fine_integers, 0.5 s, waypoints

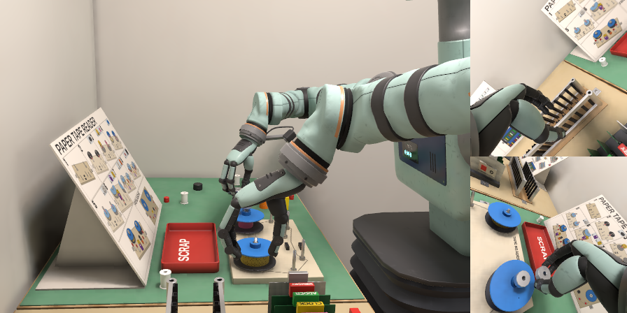R 431 -191 109, 0 -1 -100, 79 61 0, 19, tips 13 23 104, 18 56 105, 4 55 105. L 450 250 174, 0 0 -100, -100 0 0, 35, tips 12 -15 105, 18 -63 105, 4 -63 105. Base. Camera 530 802 438, -9 -97 -25, -100 8 3
43121,-19088,10915,13909,28156,-88,1950,1304,2340,10447,1771,5622,10527,356,5477,10498,45010,24975,17421,22217,-22210,3,3517,1217,-1550,10508,1774,-6307,10540,352,-6346,10527,0,0,0

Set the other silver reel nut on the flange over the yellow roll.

43154,-7827,11489,12717,28709,7,450,1394,3378,10179,1757,4873,10330,365,5266,10416,44964,25074,17412,22202,-22199,39,3503,1230,-1519,10511,1768,-6272,10562,352,-6366,10532,16,9,4
